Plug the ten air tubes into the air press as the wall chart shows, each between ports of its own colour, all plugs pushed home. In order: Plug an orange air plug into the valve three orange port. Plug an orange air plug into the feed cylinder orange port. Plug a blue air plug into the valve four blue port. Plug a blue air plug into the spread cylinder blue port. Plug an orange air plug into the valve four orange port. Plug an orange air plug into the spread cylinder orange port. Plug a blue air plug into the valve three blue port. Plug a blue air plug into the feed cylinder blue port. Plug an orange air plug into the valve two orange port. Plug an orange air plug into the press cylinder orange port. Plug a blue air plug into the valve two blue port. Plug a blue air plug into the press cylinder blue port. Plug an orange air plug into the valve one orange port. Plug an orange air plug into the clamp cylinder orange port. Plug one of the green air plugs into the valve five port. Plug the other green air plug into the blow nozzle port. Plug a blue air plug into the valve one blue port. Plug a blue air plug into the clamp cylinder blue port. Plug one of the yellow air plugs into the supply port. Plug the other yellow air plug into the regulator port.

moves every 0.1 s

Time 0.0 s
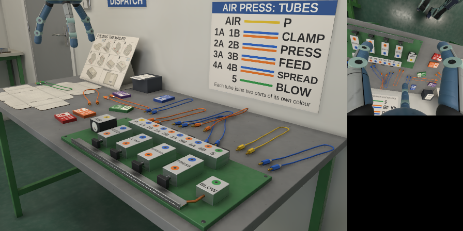C519 R429512458500600500454500589142t500418647i571541647m429541647e347424447

hold
B502498502
B506495508
B511490516
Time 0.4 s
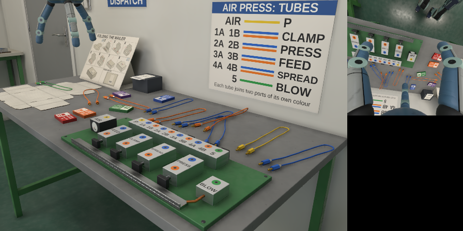C519 R431512459500600500452500588142t500418647i571541647m429541647e348424447

B516484523
B522479530
B527475537
B531472542
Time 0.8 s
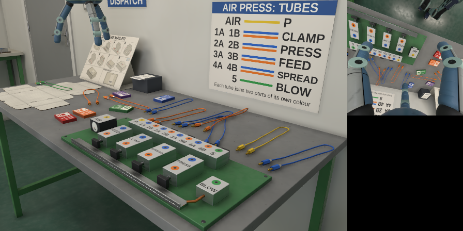C519 R442512466500600500444500583142t500418647i571541647m429541647e360424446

B534469546
B536467549
B537467550
B538466551
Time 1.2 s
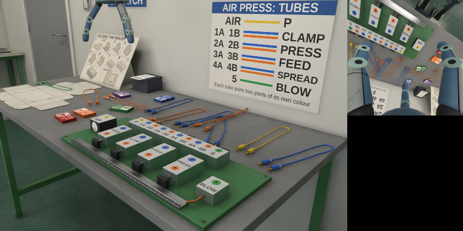C519 R458512480500600500432500573142t500418647i571541647m429541647e379424447

B537467551
B535468549
B532470545
B530473541
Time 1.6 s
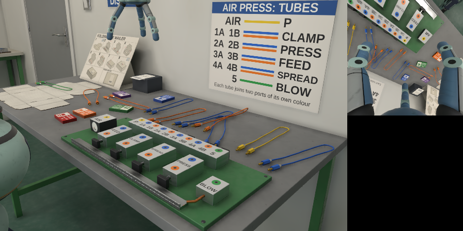C519 R472512495500600500422500563142t500418647i571541647m429541647e398424451

B526477535
B521481529
B516485523
B510490515
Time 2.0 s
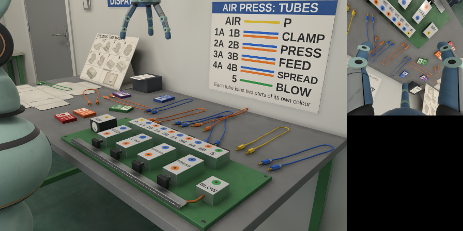C519 R478512505500600500417500556142t500418647i571541647m429541647e410424456

B505495507
hold
hold
hold
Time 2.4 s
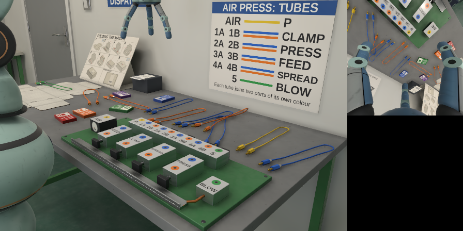C519 R478512505500600500417500555142t500418647i571541647m429541647e411424456

hold
hold
hold
hold
R503488500t500508500i493496500m507496500
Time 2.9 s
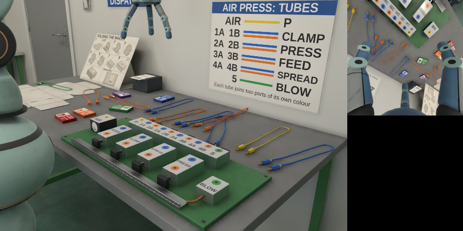C519 R478512505500600500417500555142t500418647i571541647m429541647e411424456

R509478502500501500500t500512500i490494500m510494500
R522478505500502500500t500511500i490494500m510494500
R536484507500503500500t500509499i491495499m509495499
R546491508500504500500t500506500i491495500m509495500
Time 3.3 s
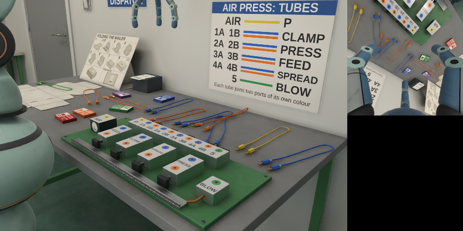C519 R487503507500600500418500558121t500431647i559534647m441534647e417426459

R548497508500504500500t500505500i490495500m510495500
R548505508500505500500t500505500i490494500m510494500
R546513509500505499500t500507500i490494500m510494500
R540525508500505499500t500508500i490494500m510494500
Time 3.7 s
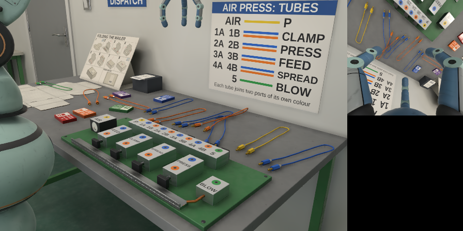C519 R508504511499600500423500563099t500438647i548528647m452528647e434437466

R532534506500505499500t500508500i490494500m510494500
R524542504500505499500t500508500i490494500m510494500
R516546502501505499500t500508500i490494500m510494500
R509548501501505499500t500509500i489494500m511494500
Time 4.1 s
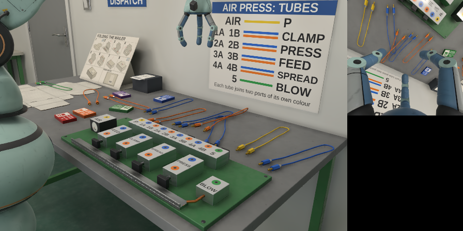C519 R519522513499600500428500569075t500448647i537521647m463521647e445447470

R505549501500505499500t500510500i489494500m511494500
R502550501500505500500t500512500i489494500m511494500
R501550500500505500500t500512500i495497500m505497500
R500548500500505499500t500512500i495497500m505497500
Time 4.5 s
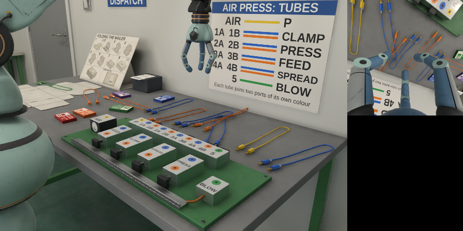C519 R521544513499600500433500574048t500461647i525515647m475514647e450454473

R499549500500504499500t500512500i497498500m503498500
R499549500500504500500t500503499i495497498m505497498
R500548500501504500500t500510496i484491493m516491493
R500543500501503499500t500503499i496498499m504498499
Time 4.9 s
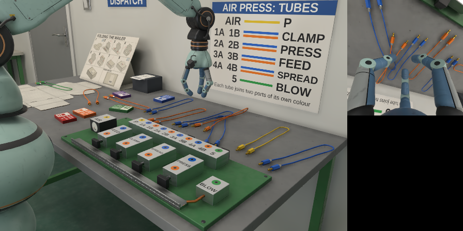C519 R521566513499600500438500578033t500471646i519511645m481511645e455462476

R500539499500503499500t500512497i489493495m511493495
R499532499t500499502i508504503m492504503
R499525500t500499502i507504503m493504503
R500514500
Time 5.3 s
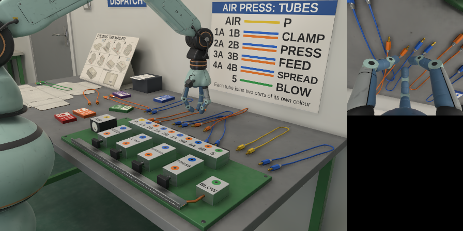C519 R521580513500600500440500580027t500476646i517510645m483510645e458469478

hold
R500500500
hold
R500502500500501500500t500502500i499500500m501500500
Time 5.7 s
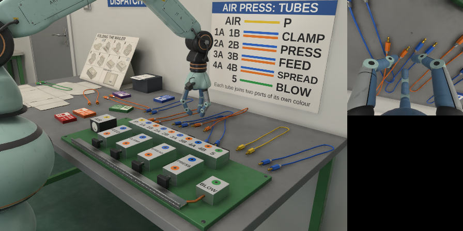C519 R521581513500600500440500580034t500475647i521512647m479512647e459469478

R500509500500504500500t500507498i492495497m508495497
R500516499500506500500t500504500i497498500m503498500
R500517500500507500500t500508497i490494496m511494496
R500515500500507500500t500499501i501501501m499501501
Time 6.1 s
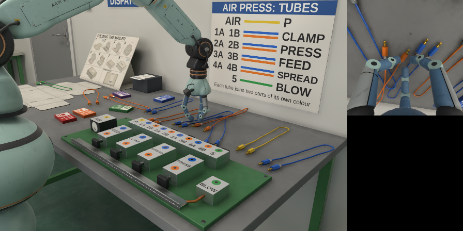C519 R521588513500600500448500585019t500482645i515508645m486508645e460473479

R500513500500504500500i502501501m498501501
R500511500m495503502
R500510500
R500508500
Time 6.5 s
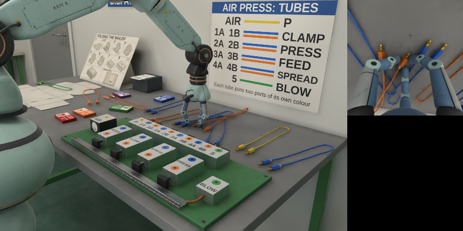C519 R521593513500600500450500587025t500479646i518510646m482510646e461476480

hold
R500503500i501501500
hold
Ri502501501m499500501
Rt500504501i497499501m503498501
R500502500i497498501
R500501500t500505500i496498500m504497500
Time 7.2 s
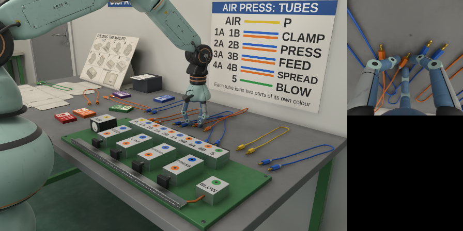C519 R521592513500600500450500587023t500481647i517510647m483510647e461476480

Rt500507499i495497499m505497499
Rt500507499i495497499m505497499
Rt500502499i498499499m501499499
Rt500504497i494496497m505496497
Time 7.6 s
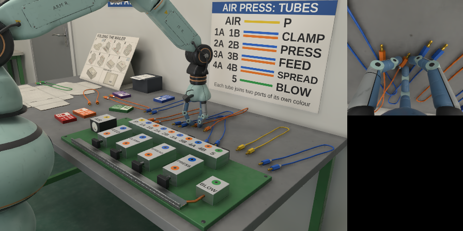C519 R521592513500600500450500587017t500483647i514509647m486509647e461476480

R499501501t500506497i493495496m507495496
R500497501t500507497
R500493500
R500490500
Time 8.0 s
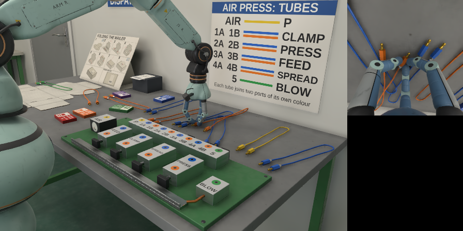C519 R521590513500600500450500586009t500485646i509507645m491507645e461475480

R499487500
R494480503500502500500
R488472506500505500500
R480466509500507500500
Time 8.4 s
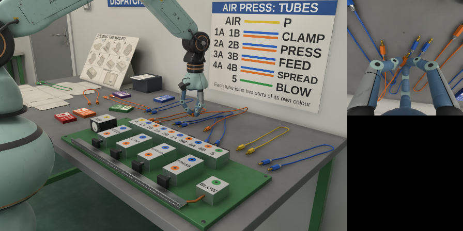C519 R517580515500600500454500589009t500485646i509507645m491507645e457468479

R474463513500508500500
R470462515500509501500
R468465516500510501500
R466466517500511501500
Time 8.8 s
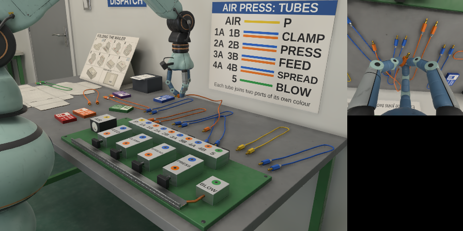C519 R504564521501600500468500595009t500485646i509507645m491507645e446455479

R466466517499511501500
R465466517499511500500
R465467517500511500500
R465468518500512501500
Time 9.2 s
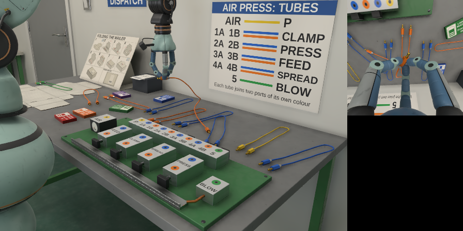C519 R488549529501600500485500599009t500485646i509507645m491507645e434444479

R464468518500512501500
R464467518500512501500
R465467517500512501500
R465467517500513501500
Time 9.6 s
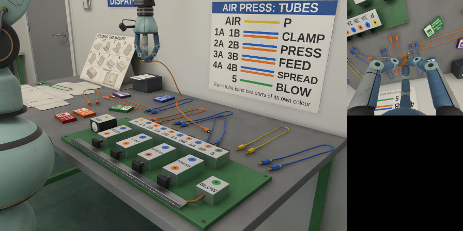C519 R472535537500600500504500600009t500485646i509507645m491507645e423436477

R465468517500513501500
R465468518500513501500
R465468519500513500500
R464471521500513500500
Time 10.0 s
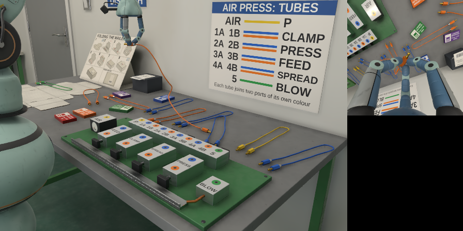C519 R456520545501600500524500597009t500485646i509507645m491507645e414431475

R464476524500513501500
R468489531500513501500
R473505535500512501500
R485523534500512500500
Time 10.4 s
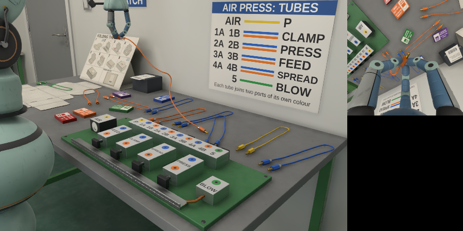C519 R443518559500600499542500591009t500485646i509507645m491507645e410433480

R497536531501513500500
R506544526501513501500
R510546521501512500500
R512546519501512500500
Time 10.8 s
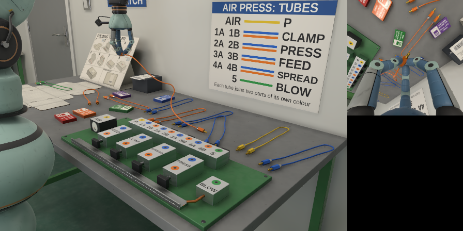C519 R446537570500600499559501581009t500485646i509507645m491507645e414444493

R512546519501512500500
R513548519501511500500
R513547519501511499500
R513546518501511499500
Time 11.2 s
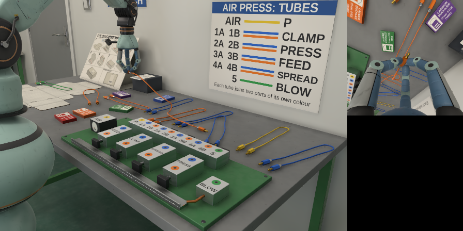C519 R451558578500600499573501569009t500485646i509507645m491507645e420458504

R512546517501510500500
R511546516501509500500
R510543514501508499500
R509537511501507499500
